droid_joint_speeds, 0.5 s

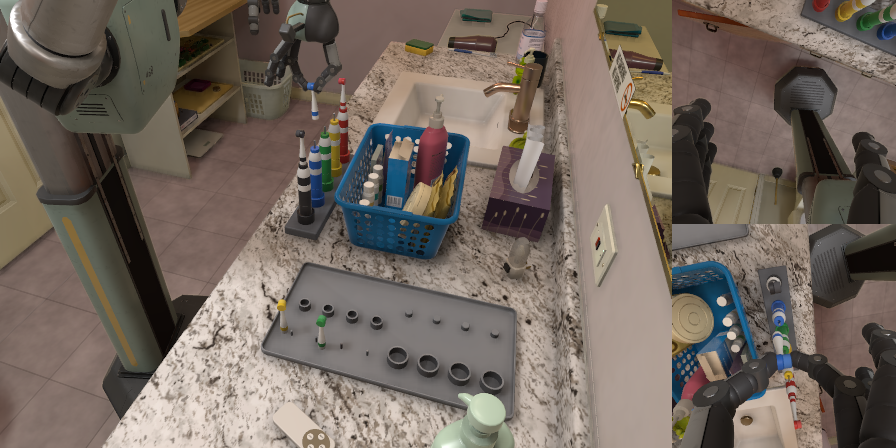R joints 140 18 -113 108 -69 46 18, 440 -52 304, -6 1 -100, -94 33 6, 6, tips 0 -13 144, 23 78 145, 0 11 146, -23 78 145. L joints 159 49 -107 140 -80 56 -91, 300 208 345, 0 0 -100, 0 -100 0, 126, tips 0 76 145, 23 -74 147, 0 -74 147, -23 -74 147. Torso joints 760. Base. Camera 539 -893 670, -5 76 -64, 100 6 0

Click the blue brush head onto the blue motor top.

[-0.12, -0.01, -0.02, 0.10, 0.11, -0.16, 0.04, 1.00, 0.000, 0.000, 0.000, 0.000, 0.000, 0.000, 0.000, 0.000, 0.000, 0.000, 0.000, 0.000, 0.01, 0.01, 0.00, 0.00, 0.00, 0.01, 0.00, 0.00, 0.000, 0.000, 0.000, 0.000, 0.000, 0.000, 0.000, 0.000, 0.000, 0.000, 0.000, 0.000, -0.001, 0.000, 0.000, 0.000]
